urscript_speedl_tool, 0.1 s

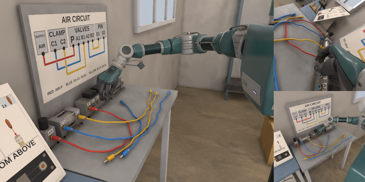R -133 375 864, -23 97 -3, -45 -14 -88, 12, tips 15 33 124, 24 61 126, 7 61 125, -10 40 65, -21 39 59. Base. Camera 454, 0 37 93, 100 0 0

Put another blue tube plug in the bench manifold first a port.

speedl(in_tool([-0.014, -0.147, -0.048, 0.25, -0.02, 0.65]), a=5)
rq_move(197)
set_thumb([0.000, 0.000, 0.000])
set_index([0.000, 0.000, 0.000])
set_middle([0.000, 0.000, 0.000])
set_ring([0.000, 0.000, 0.000])
set_little([0.000, 0.000, 0.000])
set_base([0.000, 0.000, 0.00])
